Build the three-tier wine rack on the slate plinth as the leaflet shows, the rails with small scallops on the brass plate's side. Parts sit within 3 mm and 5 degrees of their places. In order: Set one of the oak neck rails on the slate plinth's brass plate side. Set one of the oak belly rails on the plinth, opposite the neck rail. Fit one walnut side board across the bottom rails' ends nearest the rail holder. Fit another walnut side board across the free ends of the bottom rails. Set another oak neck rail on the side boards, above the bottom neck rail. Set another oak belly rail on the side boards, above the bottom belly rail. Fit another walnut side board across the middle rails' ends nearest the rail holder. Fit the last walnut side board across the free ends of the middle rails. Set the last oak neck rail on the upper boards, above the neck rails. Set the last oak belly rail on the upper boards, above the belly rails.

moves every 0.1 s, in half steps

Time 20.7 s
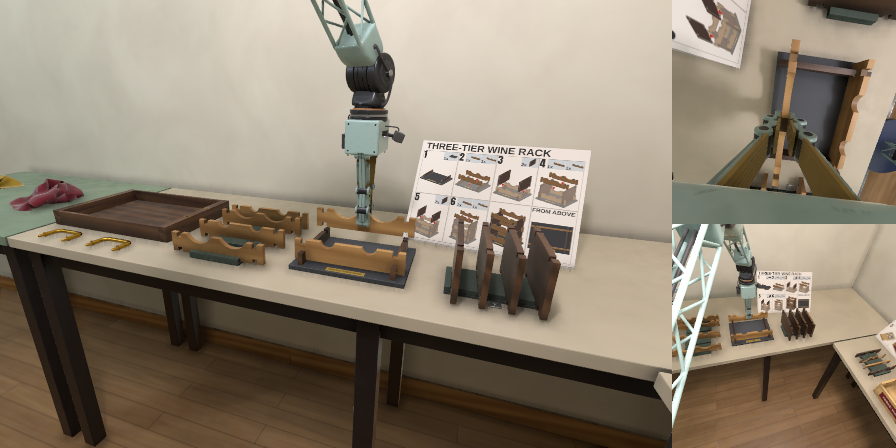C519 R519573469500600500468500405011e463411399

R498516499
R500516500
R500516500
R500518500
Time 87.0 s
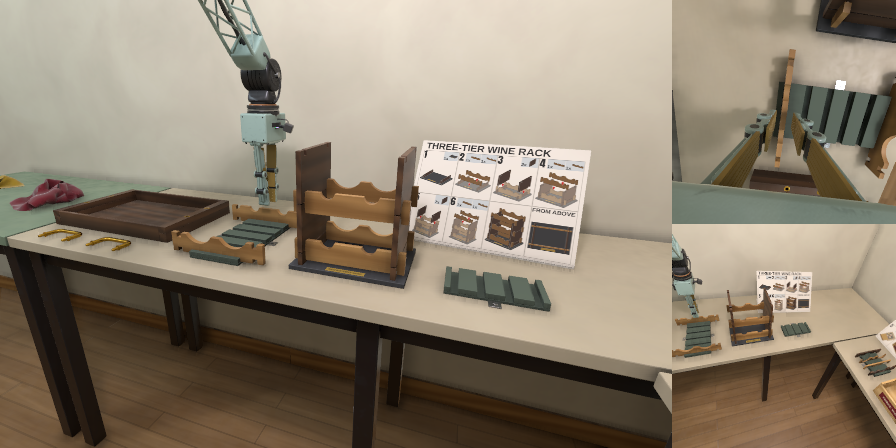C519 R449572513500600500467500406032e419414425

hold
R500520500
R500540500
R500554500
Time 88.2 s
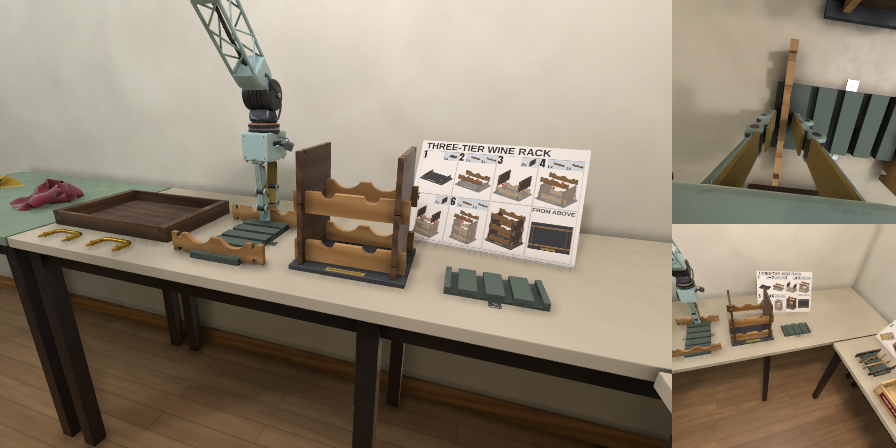C519 R449585513500600500467500406032e420423429

hold
hold
hold
hold
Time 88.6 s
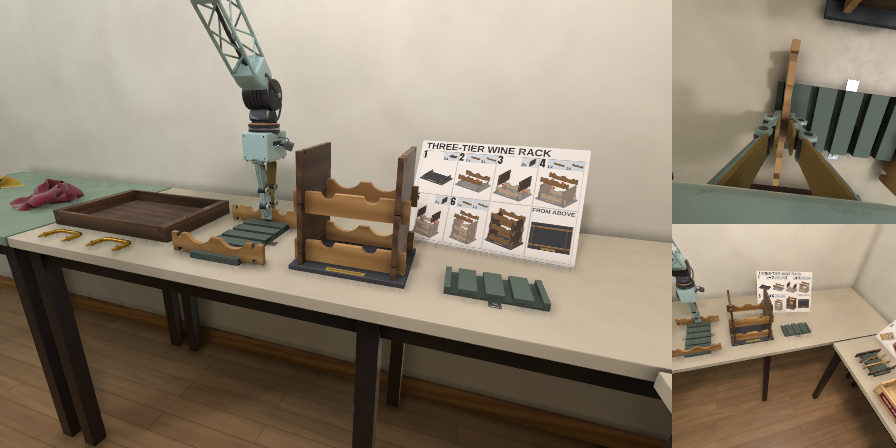C519 R449585513500600500467500405011e420423429

hold
hold
R500482500
R500462500
R500434500
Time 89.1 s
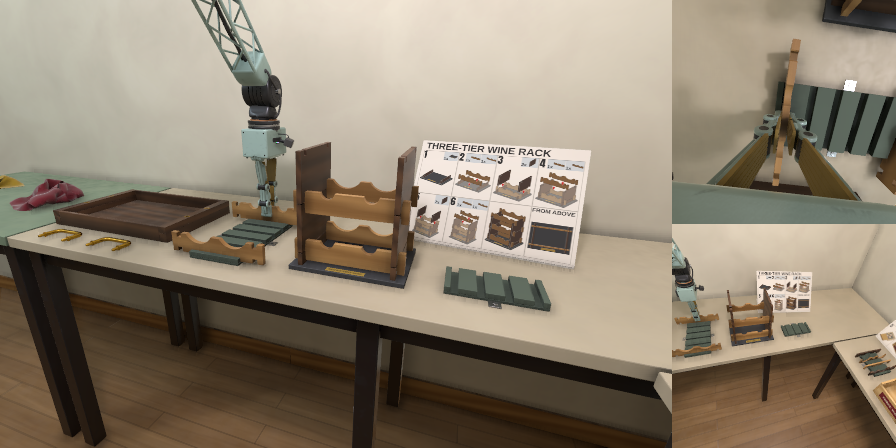C519 R449581513500600500467500406011e420420428

R501420498
R502406497
R504400495
R505396494
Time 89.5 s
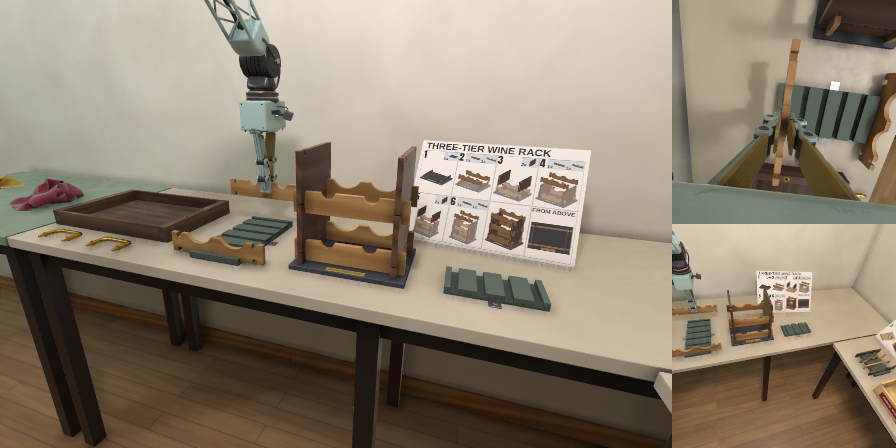C519 R449561512500600501467501406011e418406422

R506396492
R509398489
R512398484
R516400480
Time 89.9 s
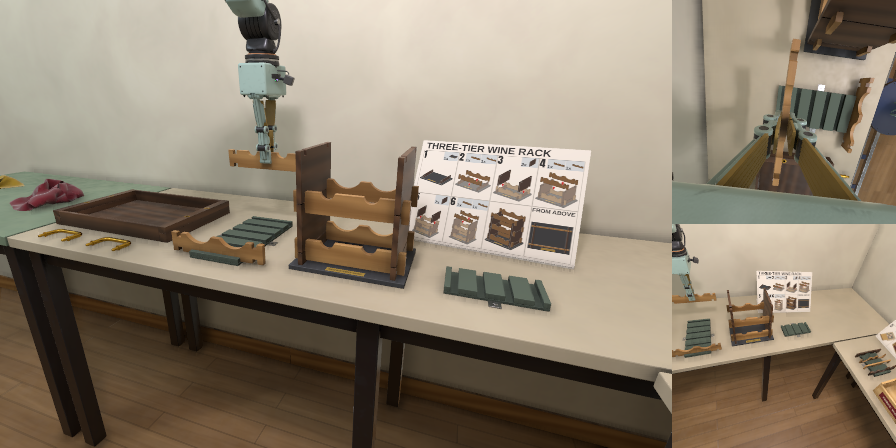C519 R451541510500600501467501405011e417393414

R518400476
R522404472
R527406465
R535414456
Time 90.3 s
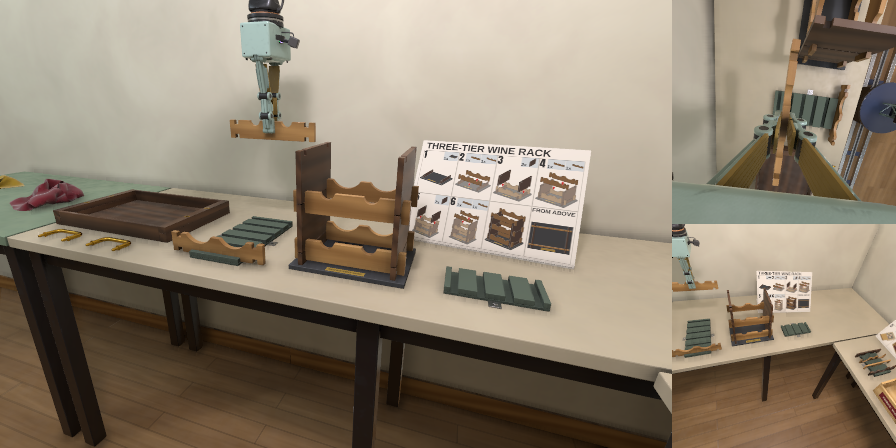C519 R456517504500600501467501405011e417380404

R541420448
R546430442
R552440434
R555456426
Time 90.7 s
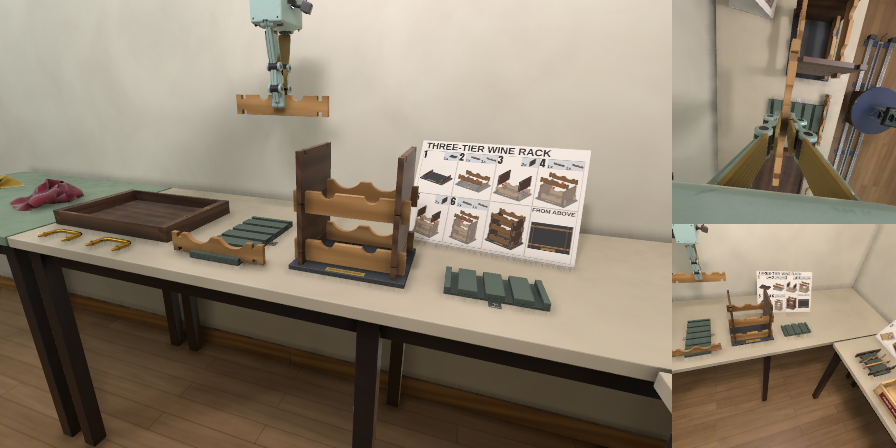C519 R466501491500600501467501405011e420368392

R560466423
R563478420
R562490417
R563500417
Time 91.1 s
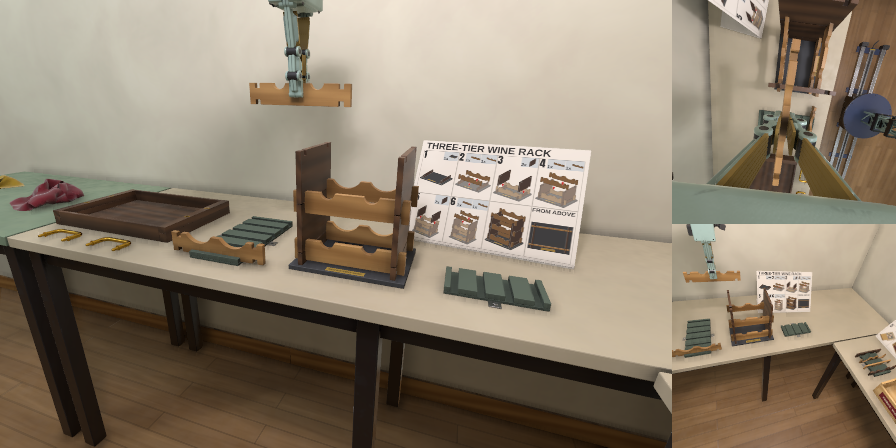C519 R479496473500600501467501405011e426360380

R564510418
R563516420
R561522418
R560528420
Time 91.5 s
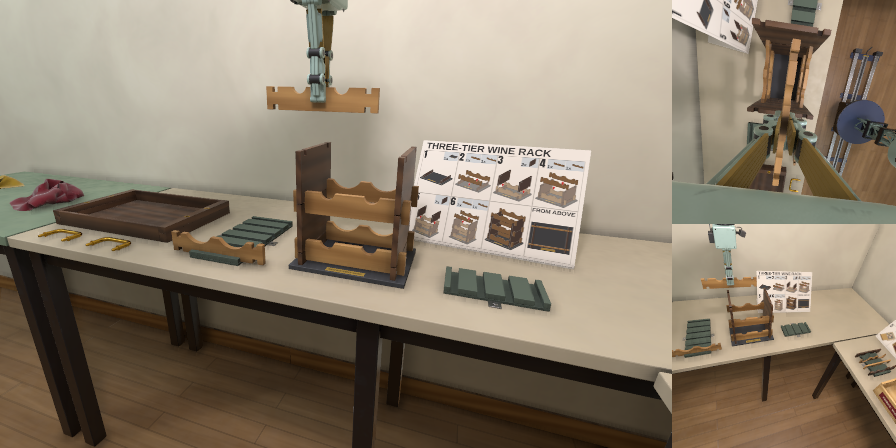C519 R493499455499600501467501405011e433357370

R559532424
R554536431
R545538439
R533540455
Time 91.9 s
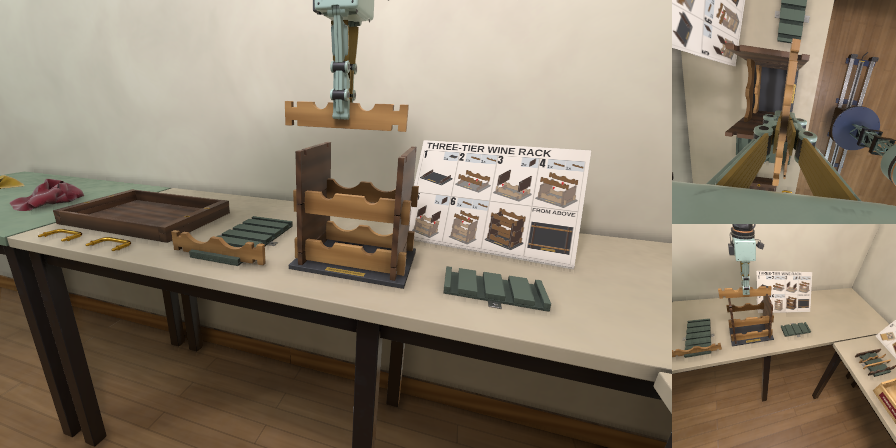C519 R505507439499600501467501405011e441357364

R521538470
R510532487
R502522497
R500510500
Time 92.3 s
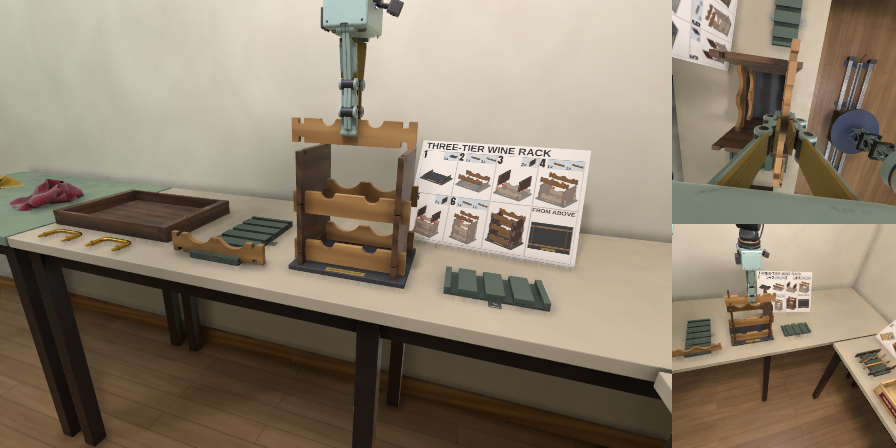C519 R508514435500600500467500406011e444359365

R499502502
hold
hold
hold
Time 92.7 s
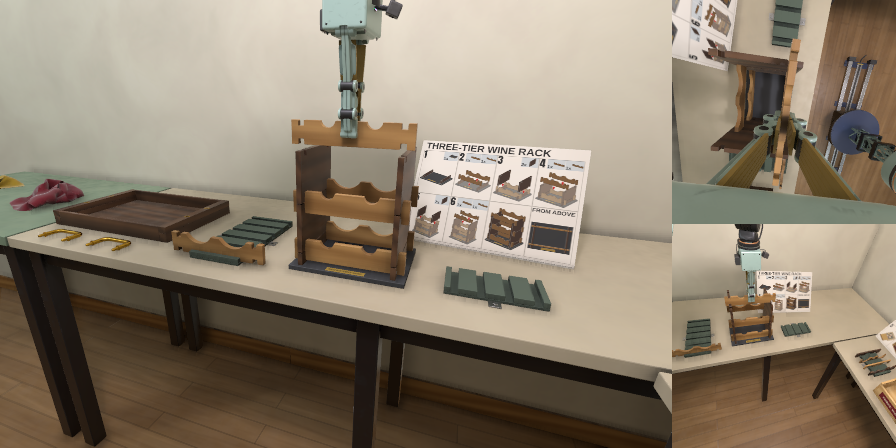C519 R507515436500600500467500406011e444360365

R500506500
R500512500
R502516501
R500516500
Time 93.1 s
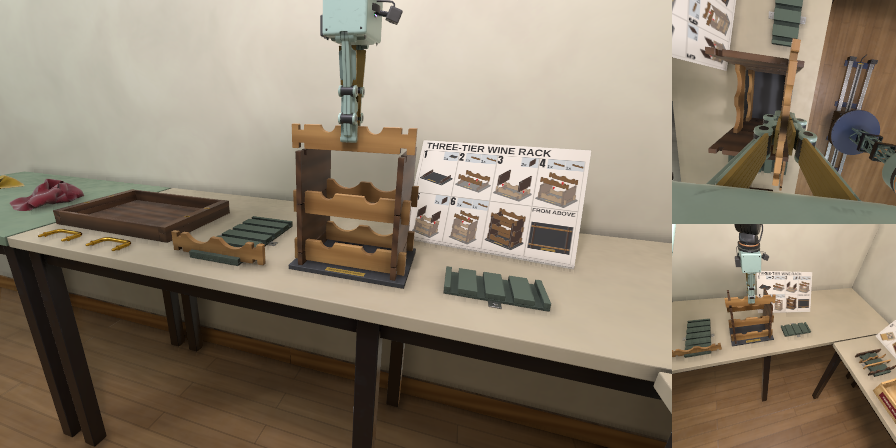C519 R508517436500600500467500406011e445361366

R500518500
R500518500
R500518500
R500518500
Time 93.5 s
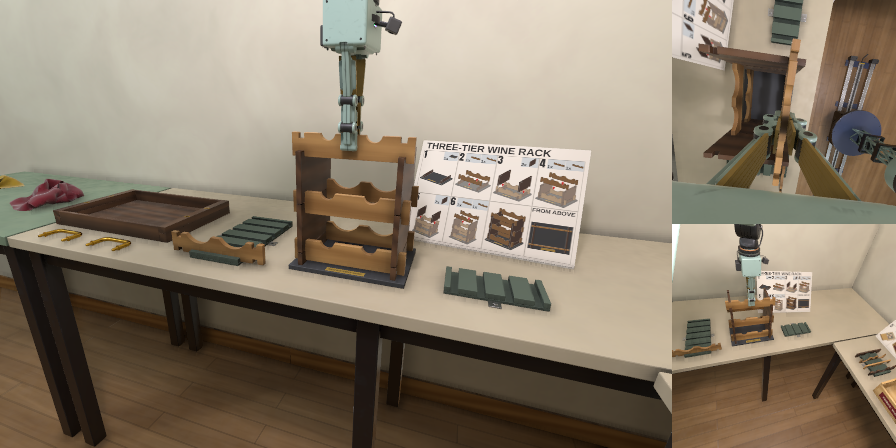C519 R507522436500600500467500405011e446362368

R500516500
R500514500
R500508500
hold
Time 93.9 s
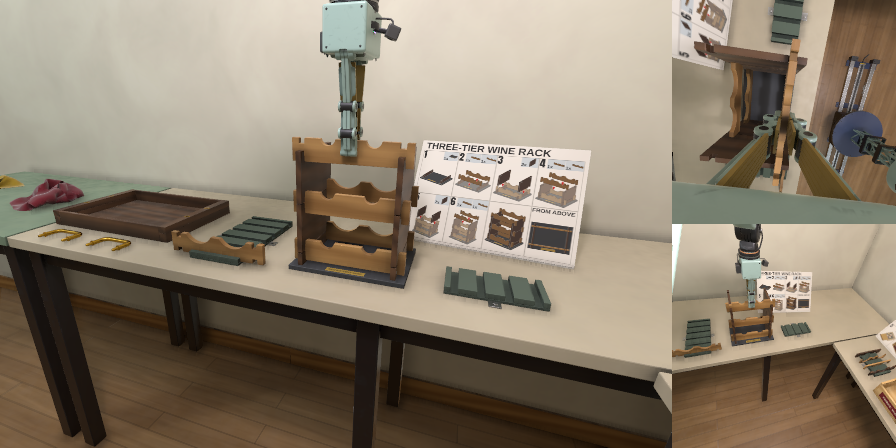C519 R508524436500600500467500405011e447363368

hold
R500504500500500500521
hold
hold
hold
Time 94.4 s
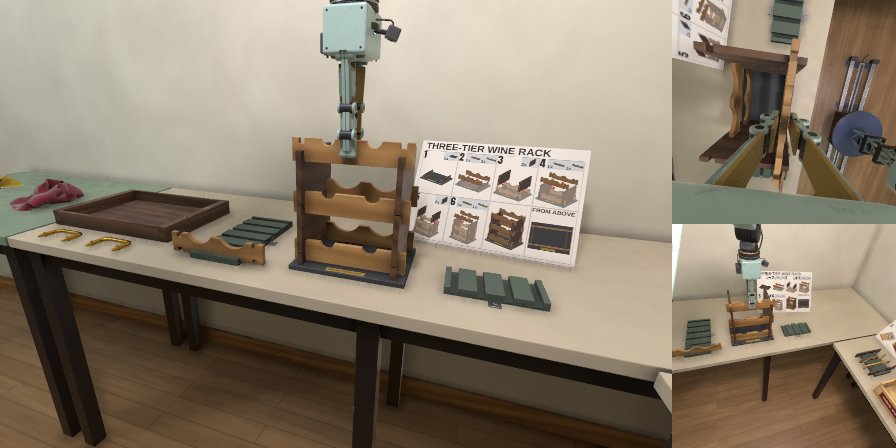C519 R508524436500600500467500405028e447364369

hold
hold
hold
hold
R500476500
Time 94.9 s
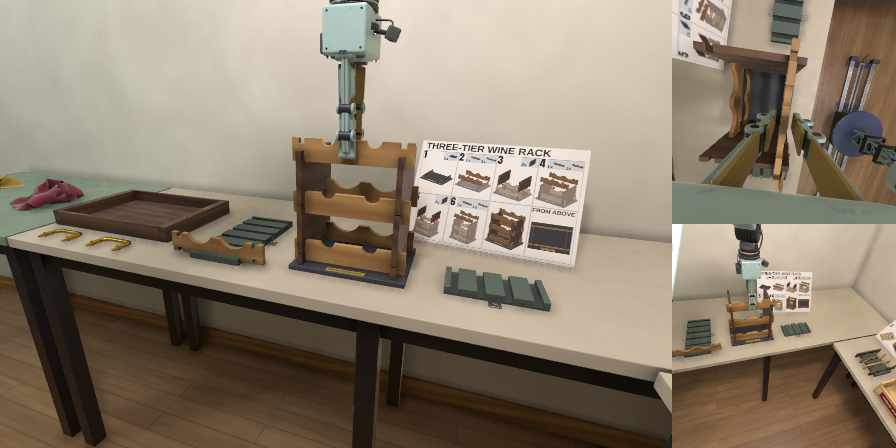C519 R508524436500600500467500405032e447364369

R500452500
R496428499
R490416503
R474410507
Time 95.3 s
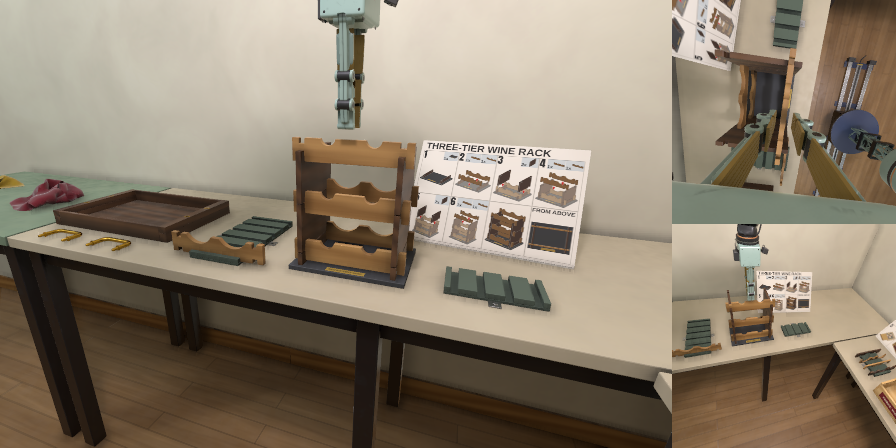C519 R506507436501600500467501405032e442357364

R453416509
R428448515
R407482519
R400516521
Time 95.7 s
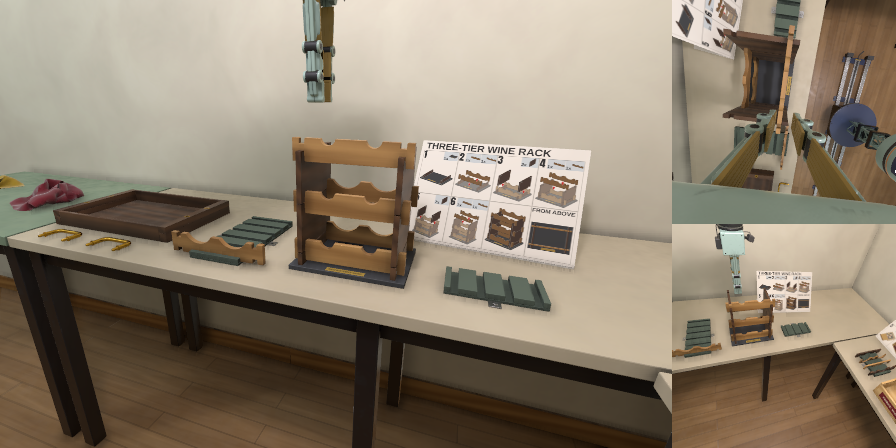C519 R489498439501600500467501405032e430349360

R403536520
R408550517
R411558517
R416562516
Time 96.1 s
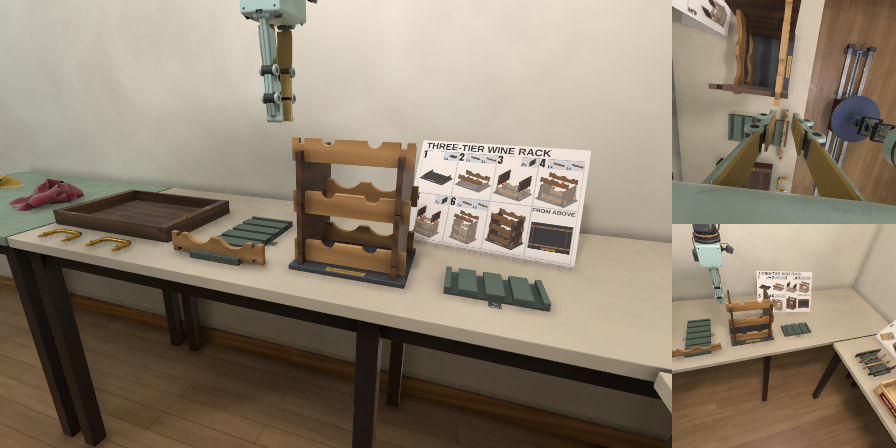C519 R469509443502600500467500405032e421349365

R418566517
R421568517
R425570515
R429576513
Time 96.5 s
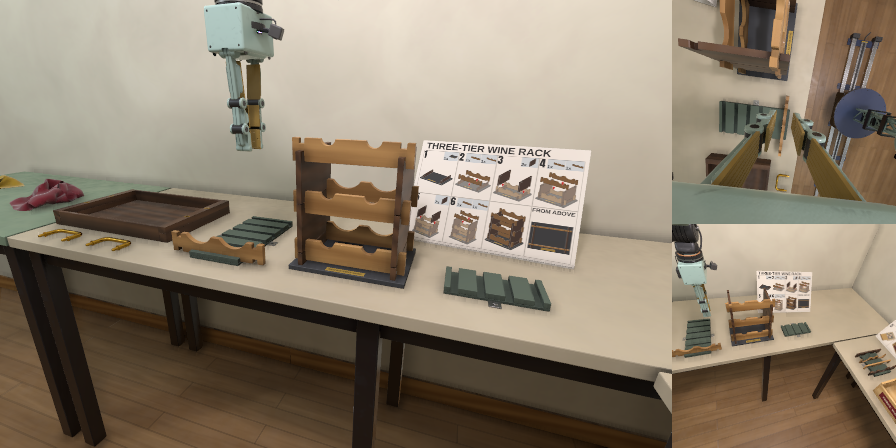C519 R452525447501600499467500405032e416353374

R430578514
R432580513
R437584512
R443588511
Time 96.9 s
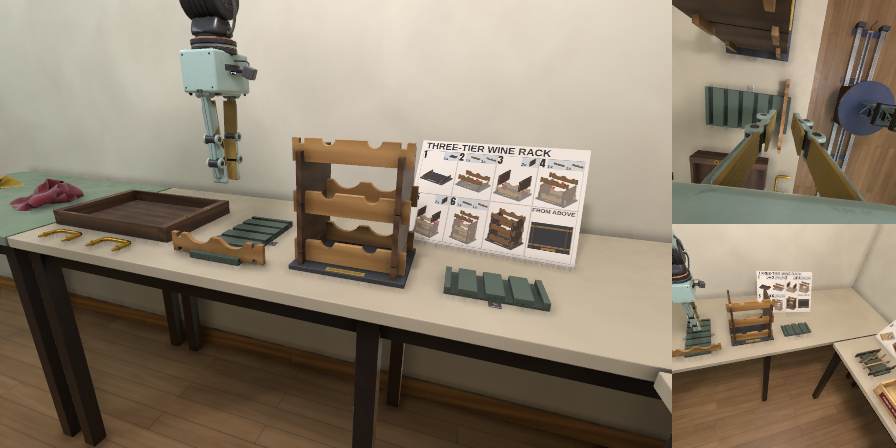C519 R437543450501600499467499405032e412360386

R449590511
R459590506
R469586507
R479574504
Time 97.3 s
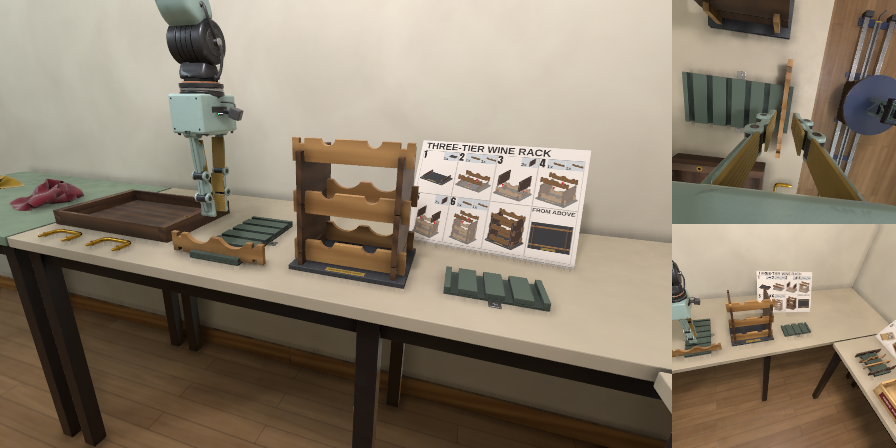C519 R429561451501600499467499405032e411372399

R489562501
R497546500
R498532499
R498516499
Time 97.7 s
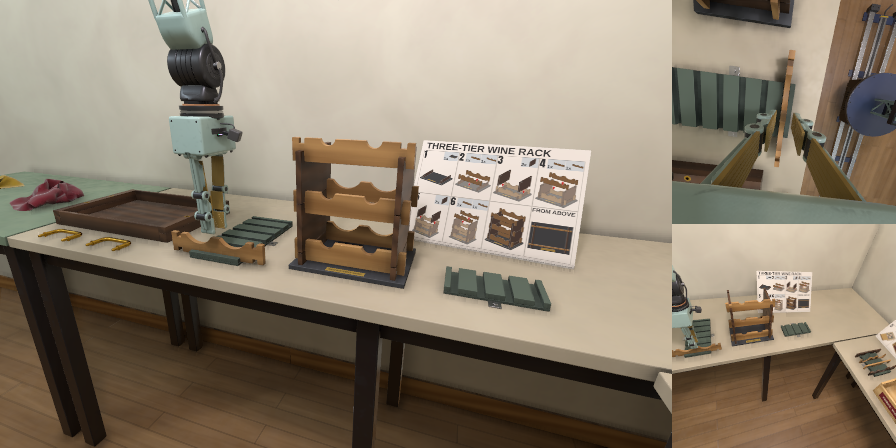C519 R428572451500600499467500405032e412380406

hold
hold
hold
R500520500
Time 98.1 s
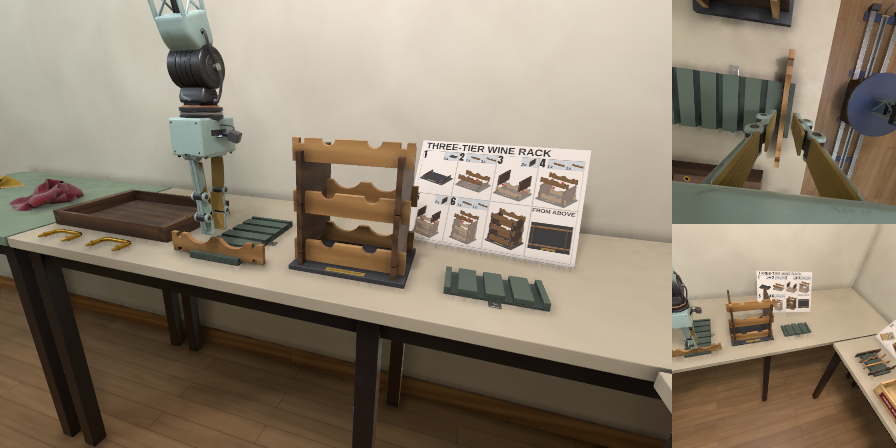C519 R428573451500600500467500405032e412380406

R500540500
R502552501
R500546500
R500534500
